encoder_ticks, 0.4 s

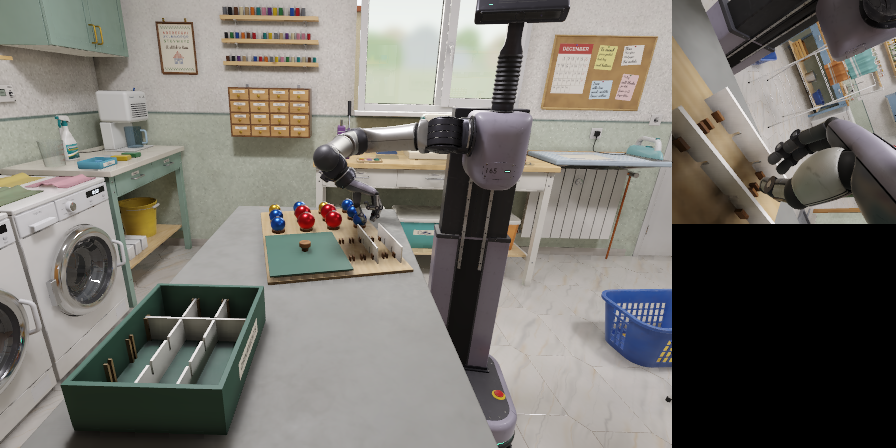R joints 111 110 67 105 -54 -97 -116, 278 -364 986, 16 17 -97, -36 93 10, 12, tips 12 27 105, 20 51 105, 5 52 105, -9 34 55. Torso joints 823. Base. Camera 1251 -300 1315, -93 -15 -34, -16 99 2
3309,3301,2815,3242,1435,944,726,12,12,27,105,20,51,105,5,52,105,-9,34,55,823,0,0,2048

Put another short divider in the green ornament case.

3291,3285,2745,3216,1422,1003,660,12,12,27,105,20,51,105,5,52,105,-9,34,55,823,0,0,2048
